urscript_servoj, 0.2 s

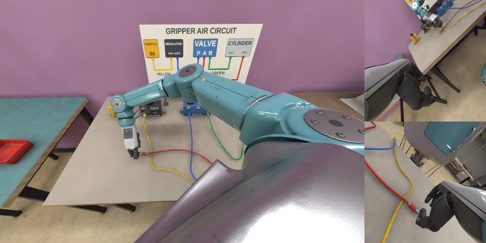R joints 86 17 -107 65 128 -77 -108, 440 -81 902, 0 0 -100, -83 56 0, 10, tips 17 29 106, 18 65 108, 7 44 74. L joints 93 104 -105 127 96 -42 -27, 330 372 979, -1 0 -100, -73 68 0, 9, tips 18 -30 106, 18 -65 107, 7 -43 74. Torso joints 353. Base. Head -42 49. Camera 111 -52 1406, 49 -44 -75, -67 -74 0
servoj([1.5038, 0.3007, -1.8626, 1.1373, 2.2294, -1.3508, -1.8891]) # right
rq_move(229) # right
set_thumb([0.017, 0.029, 0.106]) # right
set_index([0.018, 0.065, 0.108]) # right
set_middle([0.007, 0.044, 0.074]) # right
servoj([1.6286, 1.8102, -1.8388, 2.2188, 1.6837, -0.7312, -0.4772]) # left
rq_move(230) # left
set_thumb([0.018, -0.030, 0.106]) # left
set_index([0.018, -0.065, 0.107]) # left
set_middle([0.007, -0.043, 0.074]) # left
set_torso([0.353])
set_base([0.000, 0.000, 0.0000])
set_head([-0.7329, 0.8514])

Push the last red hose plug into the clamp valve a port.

servoj([1.4630, 0.3387, -1.8657, 1.1682, 2.2053, -1.2905, -1.8744]) # right
rq_move(228) # right
rq_move(229) # left
set_thumb([0.018, -0.029, 0.106]) # left
set_middle([0.007, -0.043, 0.073]) # left
